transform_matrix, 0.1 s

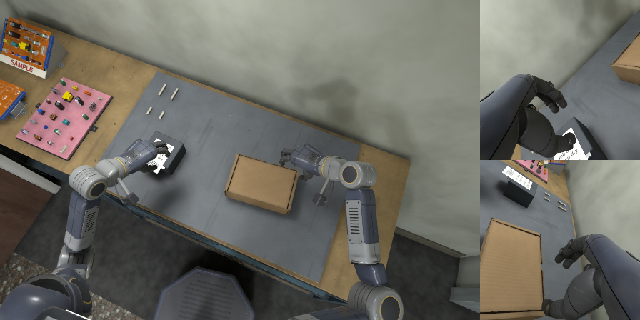R 571 -228 1065, 8 15 -99, 47 87 17, 57, tips 15 11 125, 23 83 126, 6 83 125, -10 40 66, -21 39 60. L 503 182 1073, 30 -14 -94, -83 44 -33, 38, tips 15 -20 125, 23 -73 126, 6 -73 125, -10 -40 66, -21 -39 60. Base. Camera 209 -139 1949, 37 8 -93, 22 -97 0
right matrix: -0.881 0.467 0.077 0.571 0.474 0.868 0.152 -0.228 0.005 0.170 -0.985 1.065; gripper: 0.057; thumb: 0.015 0.011 0.125; index: 0.023 0.083 0.126; middle: 0.006 0.083 0.125; ring: -0.010 0.040 0.066; little: -0.021 0.039 0.060
left matrix: -0.465 -0.834 0.297 0.503 -0.885 0.443 -0.143 0.182 -0.012 -0.329 -0.944 1.073; gripper: 0.038; thumb: 0.015 -0.020 0.125; index: 0.023 -0.073 0.126; middle: 0.006 -0.073 0.125; ring: -0.010 -0.040 0.066; little: -0.021 -0.039 0.060
base: 0.000 0.000 0.000

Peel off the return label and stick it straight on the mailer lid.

right matrix: -0.881 0.467 0.078 0.569 0.474 0.868 0.150 -0.227 0.003 0.169 -0.986 1.066; thumb: 0.015 0.010 0.125; index: 0.024 0.083 0.126
left matrix: -0.423 -0.799 0.427 0.493 -0.906 0.386 -0.174 0.198 -0.025 -0.461 -0.887 1.068; gripper: 0.032; thumb: 0.016 -0.031 0.123; index: 0.023 -0.068 0.125; middle: 0.006 -0.069 0.124; ring: -0.010 -0.040 0.065; little: -0.021 -0.039 0.059
